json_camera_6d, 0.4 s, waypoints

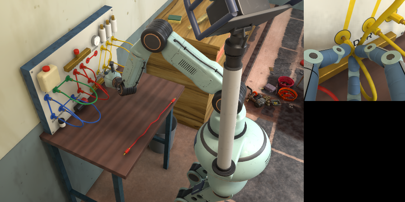R -253 -140 1590, -54 -31 79, 77 19 60, 7, tips 0 -15 147, 9 4 145, -9 4 146. Base. Camera 1948, 1 -72 -70
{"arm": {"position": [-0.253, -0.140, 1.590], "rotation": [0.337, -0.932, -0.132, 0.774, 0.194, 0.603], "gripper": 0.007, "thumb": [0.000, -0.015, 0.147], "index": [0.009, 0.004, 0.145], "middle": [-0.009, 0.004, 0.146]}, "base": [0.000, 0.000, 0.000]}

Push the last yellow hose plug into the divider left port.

{"arm": {"position": [-0.257, -0.142, 1.591], "rotation": [0.337, -0.932, -0.132, 0.773, 0.194, 0.604], "gripper": 0.000, "thumb": [0.000, -0.009, 0.144], "index": [-0.002, -0.001, 0.139], "middle": [0.003, 0.000, 0.139]}, "base": [0.000, 0.000, 0.000]}
